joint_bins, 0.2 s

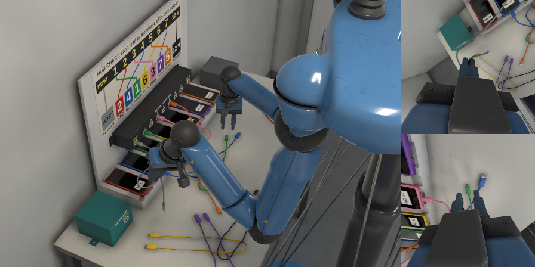R joints 16 6 94 0 -100 52, 461 -323 843, 0 0 -100, -92 -38 0, 27. L joints -2 1 137 0 -111 -43, 467 203 1055, 47 -1 -88, -63 -71 -32, 3. Torso joints 737. Base. Camera -89 1055 2106, 33 -68 -66, -90 -44 1

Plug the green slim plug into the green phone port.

125 126 119 128 140 131 73 128 128 128 128 128 128 14 128 128 128 128
